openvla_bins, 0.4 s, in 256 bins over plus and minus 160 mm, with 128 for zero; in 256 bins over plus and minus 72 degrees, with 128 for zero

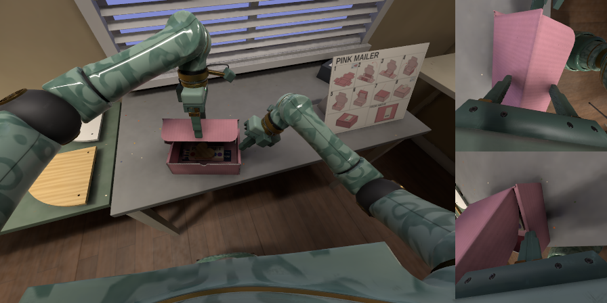R 52 -18 585, -58 45 68, 82 33 48, 0. L -79 -80 487, 0 70 71, -1 71 -70, 78. Base. Head -6 56. Camera 564, 0 -56 -83

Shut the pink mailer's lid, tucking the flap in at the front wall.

128 128 128 128 128 128 0 127 157 147 175 129 128 146 128 128 128 128 128
